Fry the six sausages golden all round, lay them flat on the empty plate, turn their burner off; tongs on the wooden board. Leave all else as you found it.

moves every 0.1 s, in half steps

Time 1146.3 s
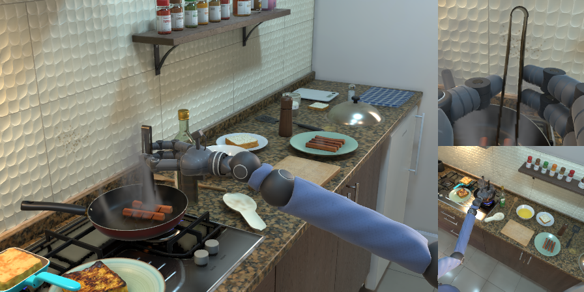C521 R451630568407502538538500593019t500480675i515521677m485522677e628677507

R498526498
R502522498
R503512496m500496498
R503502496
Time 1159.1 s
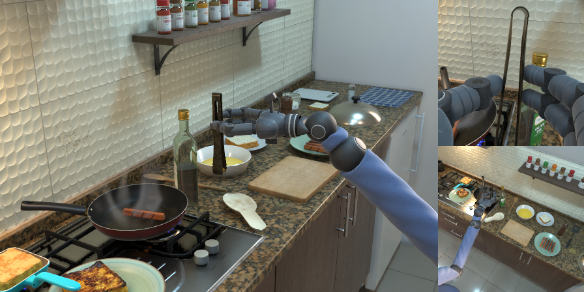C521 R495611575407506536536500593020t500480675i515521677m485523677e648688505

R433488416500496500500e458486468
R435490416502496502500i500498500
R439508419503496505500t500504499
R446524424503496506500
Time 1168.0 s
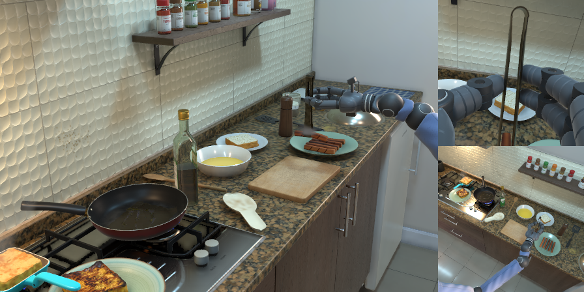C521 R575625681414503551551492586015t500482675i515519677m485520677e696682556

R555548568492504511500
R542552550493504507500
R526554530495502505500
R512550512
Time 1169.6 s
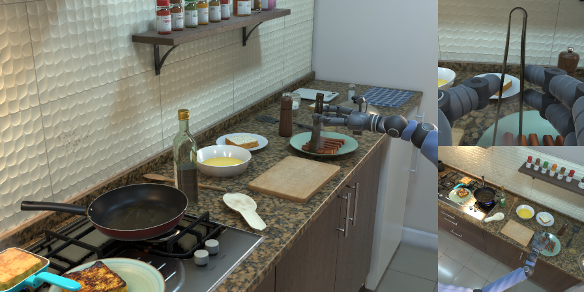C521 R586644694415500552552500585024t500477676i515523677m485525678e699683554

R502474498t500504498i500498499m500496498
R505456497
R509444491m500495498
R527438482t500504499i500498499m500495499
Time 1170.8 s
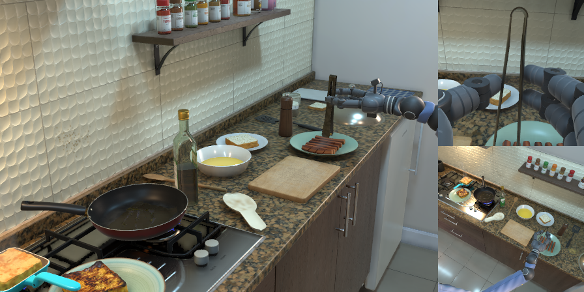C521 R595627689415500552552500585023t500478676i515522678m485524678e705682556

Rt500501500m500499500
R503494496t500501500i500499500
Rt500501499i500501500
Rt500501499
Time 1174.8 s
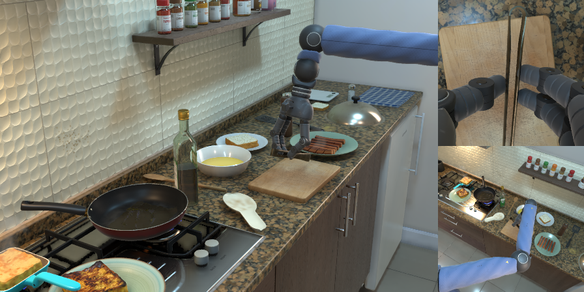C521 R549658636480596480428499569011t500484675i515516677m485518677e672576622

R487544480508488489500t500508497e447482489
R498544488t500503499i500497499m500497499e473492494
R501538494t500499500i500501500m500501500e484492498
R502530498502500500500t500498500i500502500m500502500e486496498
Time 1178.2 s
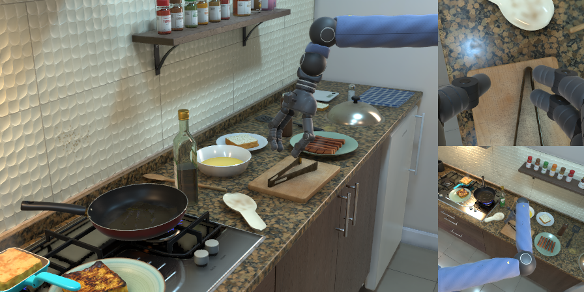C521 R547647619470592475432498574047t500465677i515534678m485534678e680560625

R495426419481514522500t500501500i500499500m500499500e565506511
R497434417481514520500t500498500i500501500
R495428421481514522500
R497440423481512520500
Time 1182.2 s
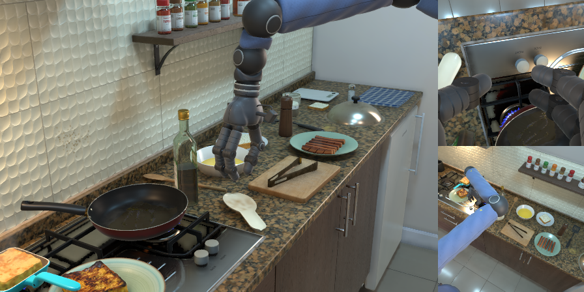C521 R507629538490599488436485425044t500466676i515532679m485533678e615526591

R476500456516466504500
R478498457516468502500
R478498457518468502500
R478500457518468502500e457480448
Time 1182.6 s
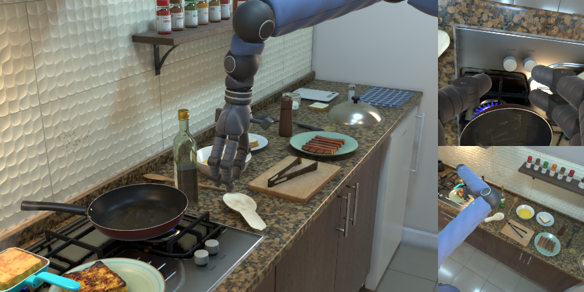C521 R502630529490599498457494410044t500466676i515532679m485533678e606522580

R479500461514470502500e462482452
R484498472510478503500
R490498483508486503500
R499498492
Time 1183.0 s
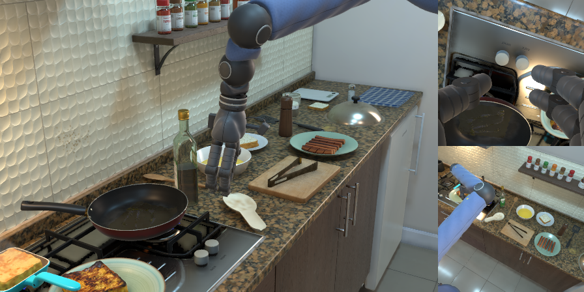C521 R499630524489599503471500404044t500466676i515532679m485533678e601518573

hold
R503498496500500500500
R501498496
hold
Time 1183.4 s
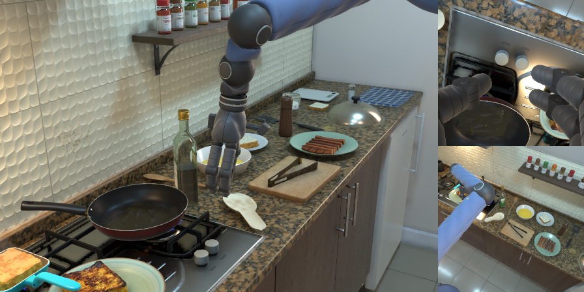C521 R499630524489599503471500404044t500466676i515532679m485533678e600518572

R500500498502496500500
R500502498502488498500
R500506500504478499500
R498512502506470497500
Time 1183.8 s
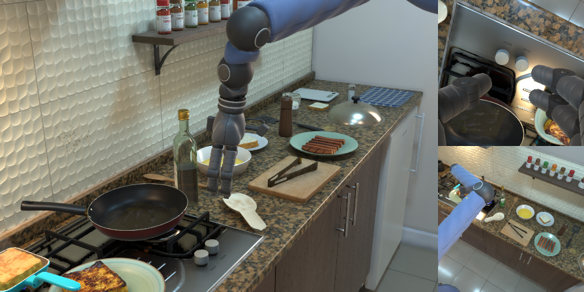C521 R498631525489599504483502401044t500466676i515532679m485533678e599518571

R498514502508464497500
R496514499508462497500
R496514501508462497500e487496480
R496514501508462497500
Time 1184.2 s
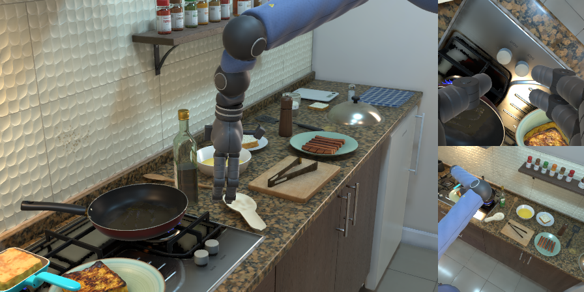C521 R497635526490599507512509401044t500466676i515532679m485533678e597517568

R498512502508462497500
R498512502508464497500
R498514502508464497500
R496514501508462497500
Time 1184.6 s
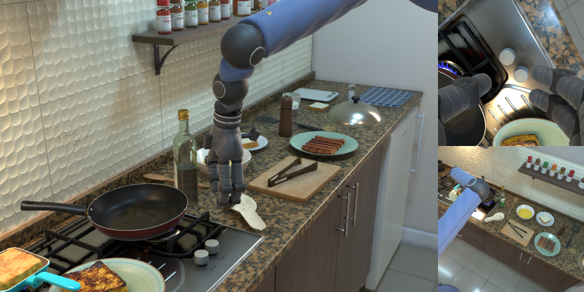C521 R496639527490599511539514409044t500466676i515532679m485533678e595516565

R496514501508462497500
R498514502508462499500e490496484
R498514502508462499500
R498512502508464497500
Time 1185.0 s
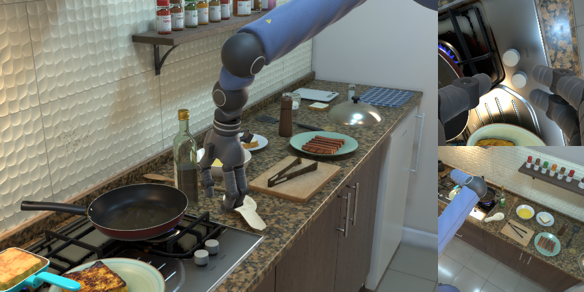C521 R495642528489598513561517423044t500466676i515532679m485533678e594514562

R498514502508464497500
R498514502508462497500
R498514502508462497500e492520501
R498514502508462497500e493528507
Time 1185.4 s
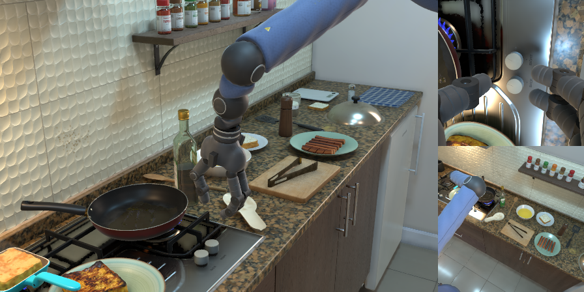C521 R494646529487598516583520448044t500466676i515532679m485533678e593514560

R497516504508464497500
R498514502508462497500
R498512500508462497500
R498512502508464497500
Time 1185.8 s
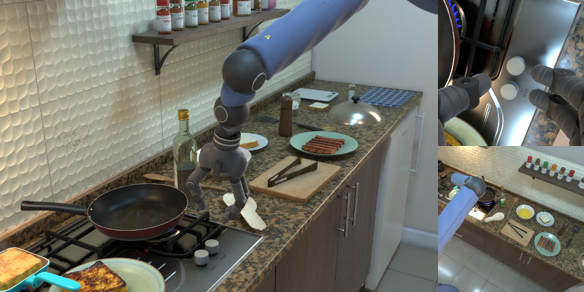C521 R493650530485597518595520474044t500466676i515532679m485533678e592515560

R498514502508462497500e495526507
R498516502508462497500e498530514
R497516504508464497500e497518506
R496514501508464497500e496510499
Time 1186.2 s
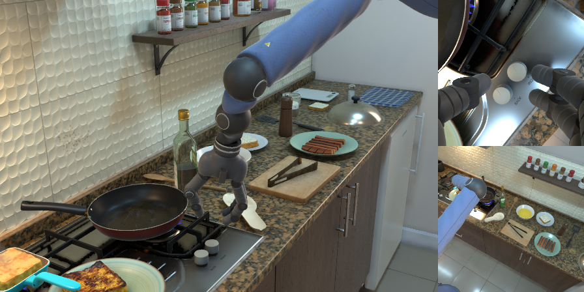C521 R492653531482597519598518500044t500466676i515532679m485533678e591518561

R498514502508464497500e499520508
R498512502506466497500e502528516
R500508502504474499500e500526514
R500504500504484501500
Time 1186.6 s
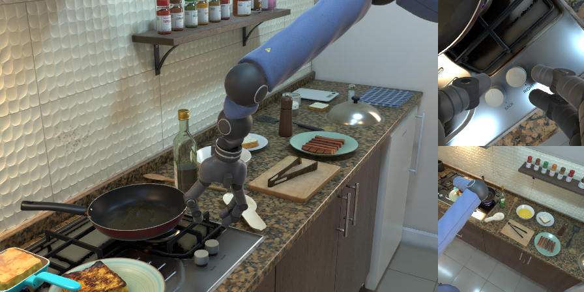C521 R492657532479596519595515526044t500466676i515532679m485533678e592521563

R501500496502492500500
hold
hold
hold
hold
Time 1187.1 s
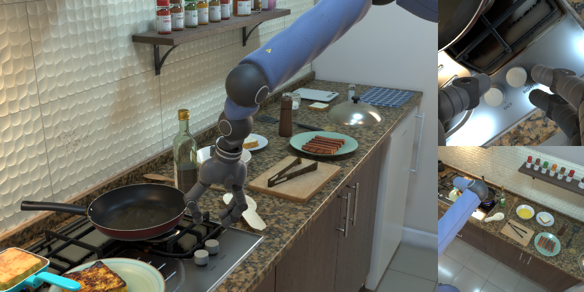C521 R492657532479596519595515528044t500466676i515532679m485533678e592521563

hold
R500498498
R500498500
hold
R502498498
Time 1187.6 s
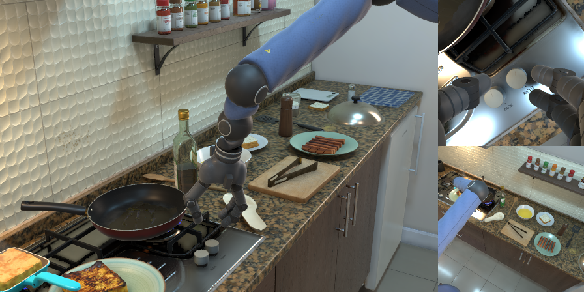C521 R491657533479596519595515528044t500466676i515532679m485533678e592522563

R503498496
hold
R501502496
R501512496500498500500
R501530496500494500500
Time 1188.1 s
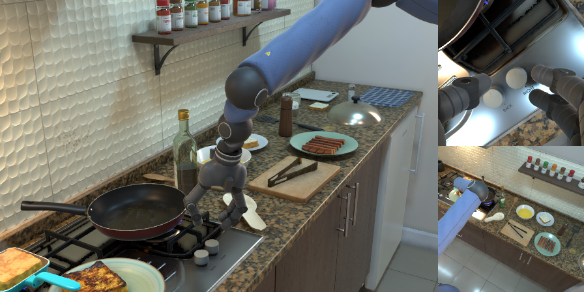C521 R491659532479596519595515528044t500466676i515532679m485533678e591523563

R503550496500492500500
R503558496500492500500e492564515
R503554496500494502500e497576524
R502540498500496502500e497570520
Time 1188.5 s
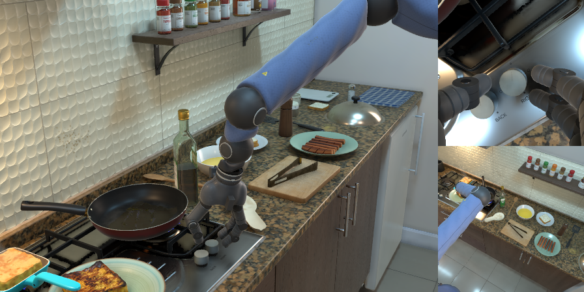C521 R491672532478596517593515534044t500466676i515532679m485533678e590534566

R502524498e500556516
R503510496e499534508
Re496516499
R501498496
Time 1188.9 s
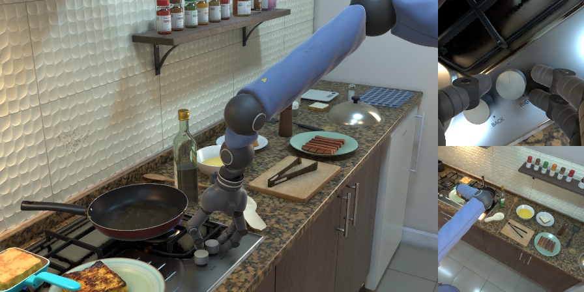C521 R491674532477596517593516534044t500466676i515532679m485533678e591540568

Rt500503500i500495499m500496500
Rt500504500i500494499m500495500
Rt500504500
Rt500504500i500495500m500495500
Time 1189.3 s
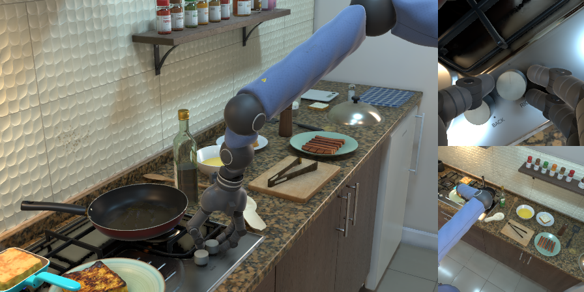C521 R491675532477596517593516534036t500470676i515527678m485528678e591540569

Rt500504500i500496500m500495500
Rt500504500i500496500m500495500
Rt500504500i500496500m500495500
Rt500499500i500496500m500495500
Ri500496500m500500499
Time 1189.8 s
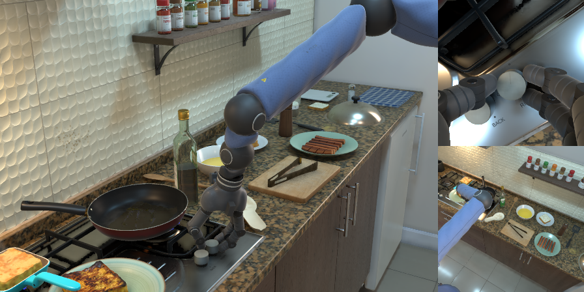C521 R491674532477596517593516534028t500473677i515523678m485524678e591540569

Ri500495500m500501499
Rt500505499i500499499m500496499
Rt500511497i500494498m500491498
hold
Rt500511496i500492497m500490497
Rt500511496i500491497m500490497
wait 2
R503496496502504500500m500490497
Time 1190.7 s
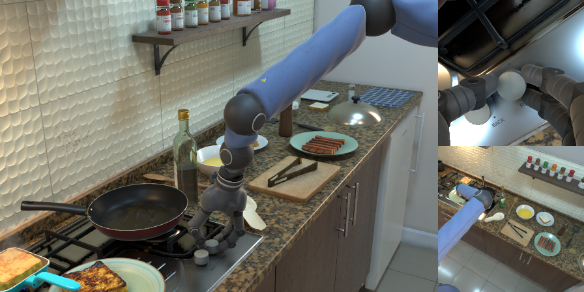C521 R491675532477596517593516534025t500474676i515520678m485523678e591540568

R503496496502510500500
R501496496500520500500
R501496496500528500500t500513496i500491497m500489497
R501496496500534500500t500515495i500490496m500487496
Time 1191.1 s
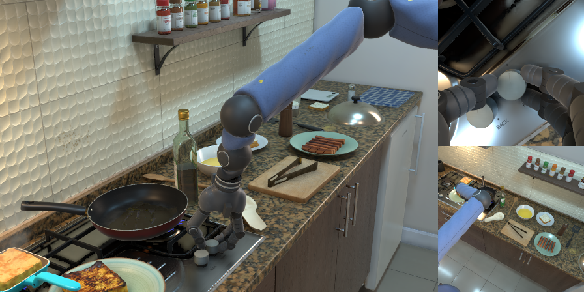C521 R491674532480596520596515522025t500474676i515520678m485522678e589541566

R501498496500536500500t500516495i500488496m500486496
R501498496502536500500m500486495
R501496496502536500500
R501498496500538500500t500516494
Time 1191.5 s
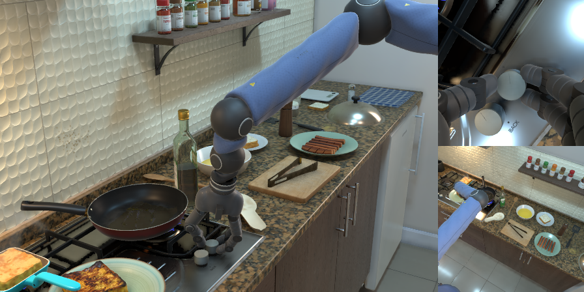C521 R491674532486596525599515496024t500474676i515519678m485522678e585544562

R501498496500538500500
R501498496500536500500
R501498496500536500500e480514469
R501498496502536500500e479502463
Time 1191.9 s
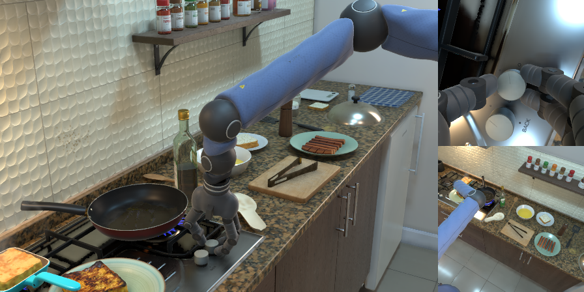C521 R491674532493596527594515469024t500474676i515519678m485522678e582547557

R501498496502536500500e477494459
R501498496500536500500e477494459
R499498496500536500500e478494457
R501498496500536500500
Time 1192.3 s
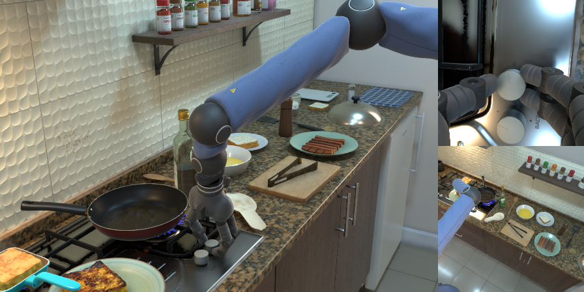C521 R491675532501596528582515445024t500474676i515519678m485522677e578544549

R501498496500536500500e481508463
R501498496500536500500e481504461
R499498496502536500500
R501498496500534500500
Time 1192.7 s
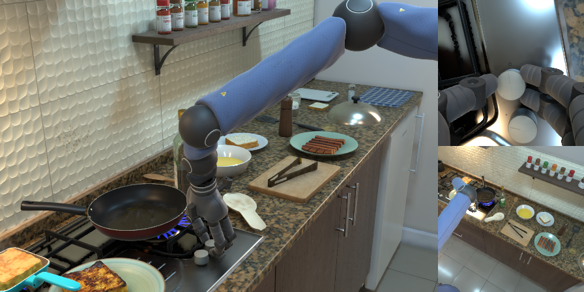C521 R491674532509596528565516426024t500474676i515519678m485521677e575545542

R501498496500532500500e486516472
R500498498500524500500
R501498496500514500500t500513496i500492497m500490497e489506476
R501498496500508500500t500504499i500497499m500497499
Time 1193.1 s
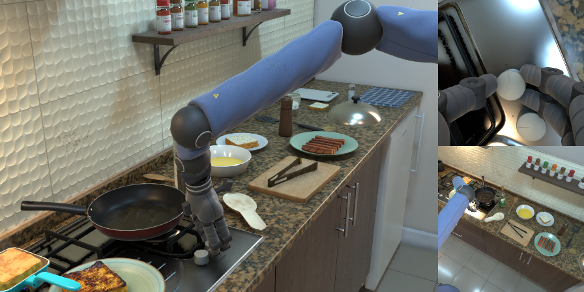C521 R491674532513596525551515415024t500474676i515519678m485521677e573545539

Rt500499500i500501500m500501500
Rt500498500i500502500m500502500
Rt500497500i500503500m500503500
Rt500496500i500504500m500504500
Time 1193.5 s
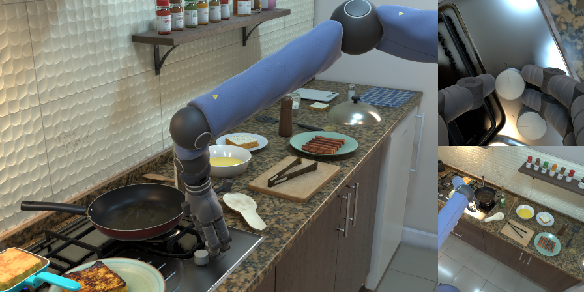C521 R491675532514596525550515415030t500470676i515522678m485524677e573545538

Rt500493500i500512500m500508500
Rt500495500
Rt500494500i500508500
Rt500495501
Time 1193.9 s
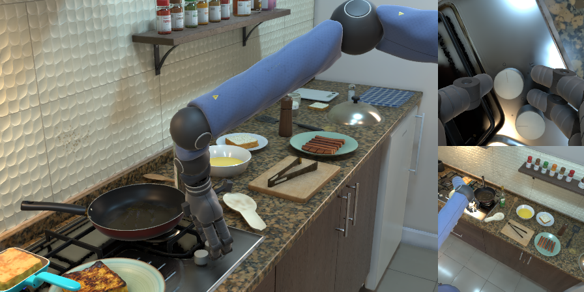C521 R491675531514596525550515415042t500467676i515532678m485531678e573545538

Rt500494501
R500496500m500501500
hold
Rt500496501
hold
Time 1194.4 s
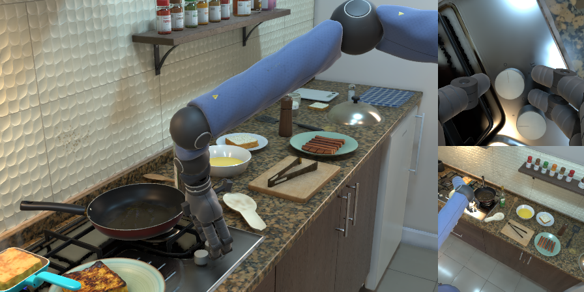C521 R490675532514596525550515415046t500464676i515533678m485532678e573545538

hold
R502496498500494500500
R502496498500488500500t500498500
R502496498500480500500t500499500
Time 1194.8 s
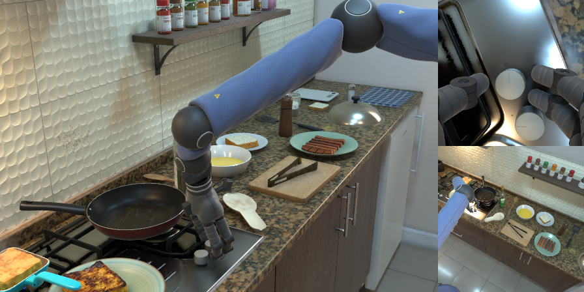C521 R491674532512596526555515418047t500463677i515533678m485532678e573544539

R502498498500472500500
R503498496500468500500
R505498497500466500500t500501500
R504496499500464502500t500503500e505478507
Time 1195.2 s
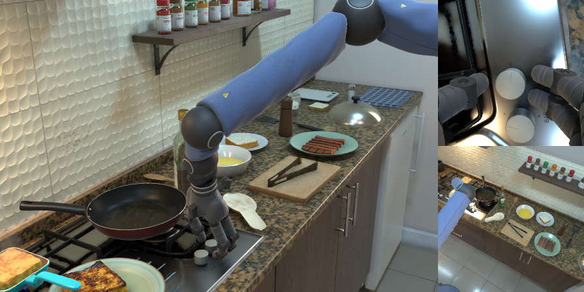C521 R491675532506596528573515433047t500463677i515533678m485532678e575541541

R504496499500464502500t500504499
R503496496500464500500
R503498496500466500500t500502500
R502498498500466500500e511504524
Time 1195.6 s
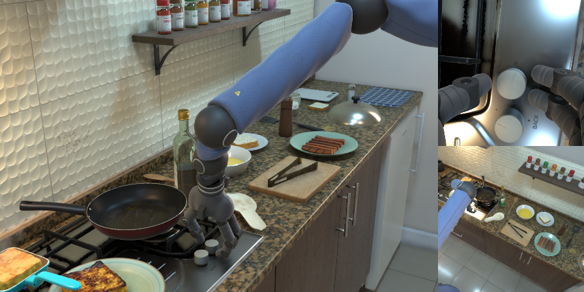C521 R491674532498596529588515455044t500466676i515533678m485532678e577535544

R504498499500466500500e514512532
R504498499500464500500e516508532
R504496499500464502500e515512534
R502496498500464502500e517520539
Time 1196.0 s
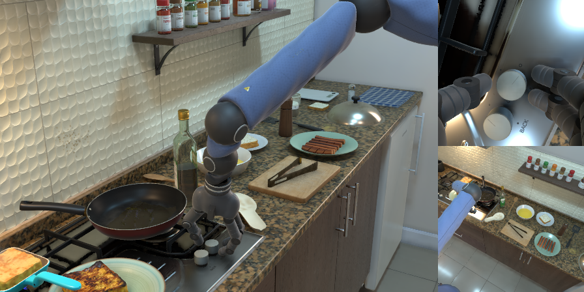C521 R491674532490596527597516481043t500467677i515533678m485532678e581535552

R503498496500466500500
R502496498500466500500
R502496498500464500500
R504496499500464500500e518506531
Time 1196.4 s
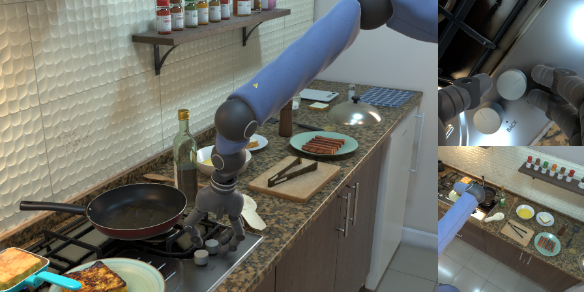C521 R491675532484596524599515507043t500467677i515533678m485532678e584534557

R504498499500466500500e521528541
R502498500500468500500e522534543
R502498500500470500500e523530540
R502496498500478502500
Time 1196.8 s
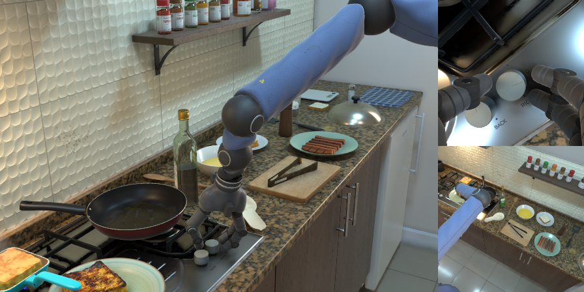C521 R491674532479596520595515528043t500467677i515533678m485532678e589539566

R503498496500486502500
R501496496500492500500
hold
hold
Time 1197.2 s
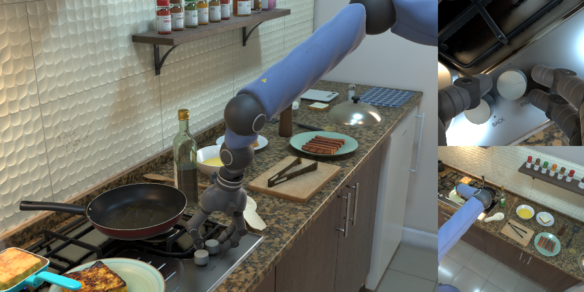C521 R491674532477596518593515535043t500467677i515533678m485532678e590539567

R502498498t500504500i500496500m500497500
Rt500505500i500495500m500496500
Rt500505500
Rt500505500i500495500m500496500
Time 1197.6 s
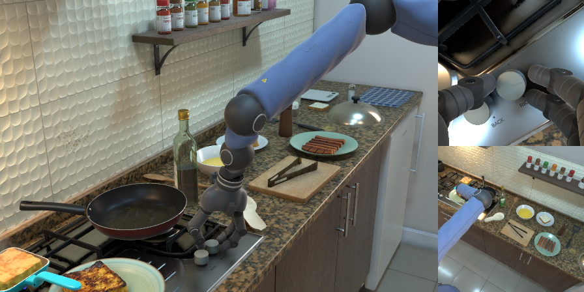C521 R491675532477596518593516534035t500471677i515528678m485528678e590539568

Rt500505500i500495500m500496500
Rt500500499
Rt500499499i500495500m500496500
Ri500495500m500496500
hold
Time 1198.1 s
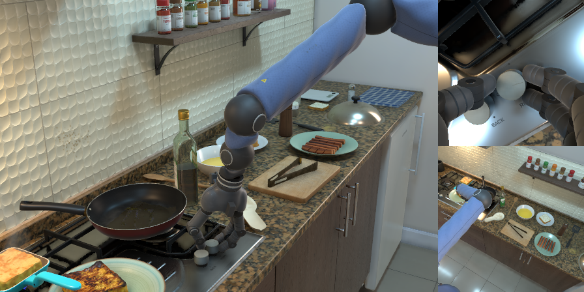C521 R491675532477596518593515534029t500471676i515521678m485524678e590539568

Rt500499500i500495500m500501500
Rt500503500i500498500m500499500
Rt500510497i500494497m500494498
Rt500512496i500491496m500491497
hold
Rt500511497i500490497m500491498
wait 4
R500496498500504500500
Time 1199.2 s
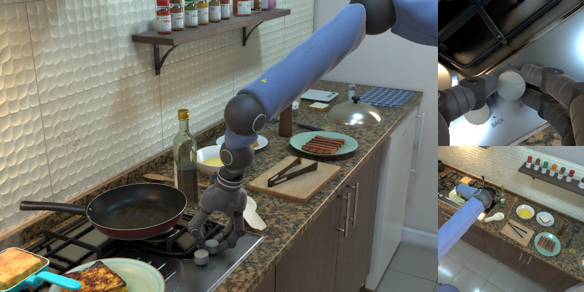C521 R491675532478596518593515534025t500474676i515520678m485522678e590539568

R501496496500510500500t500512496m500490497
R501496496500520500500i500490497
R501498496500528500500t500513495i500488496m500488496
R501498496502534500500t500515495i500487496m500487496
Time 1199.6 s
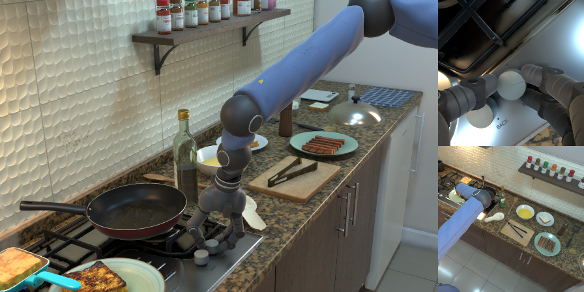C521 R491675532480596520596515521025t500474676i515520678m485522678e588541566

R501496496502536500500i500487495
R501496496500536500500
R501498496500536500500
R501498496500536500500
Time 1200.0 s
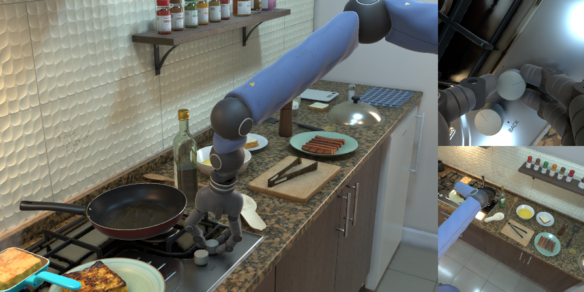C521 R491675532487596525599515496024t500474676i515519678m485522678e585544561

R501496496502538500500
R501496496502538500500
R501498496500536500500
R501498496500536500500e479506465
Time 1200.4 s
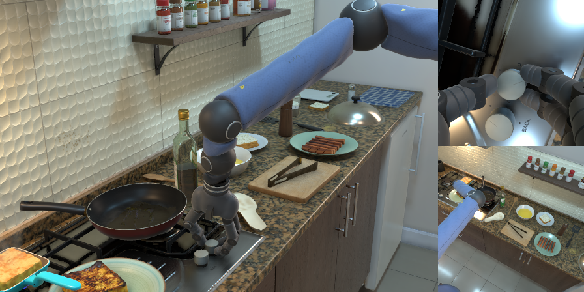C521 R491674532494596528594515469024t500474676i515519678m485522678e582547557

R501498496502536500500e478490457
R499498496502536500500
R499496496500536500500e481508465
R500496498500536500500e481500463
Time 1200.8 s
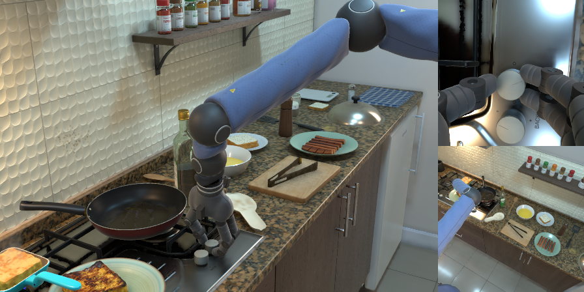C521 R491674532501596528582515445024t500474676i515519678m485521678e578546549

R500498498500536500500
R501498496500536500500e481510463
R499498496502536500500e481504459
R499498496502534500500
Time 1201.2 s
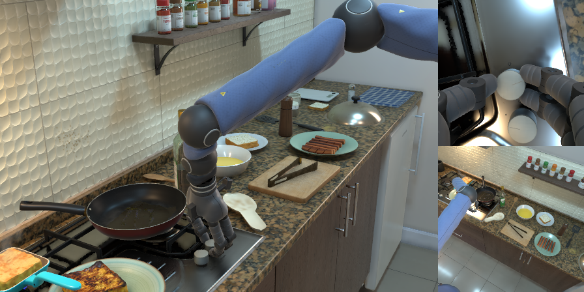C521 R491675532509596527565515426024t500474676i515519678m485521678e575545543

R500498498500532500500e487522476
R500498498500524500500
R500498498500514500500t500512496i500491497m500491497e491504479
R501498496500508500500t500504499i500497499m500497499
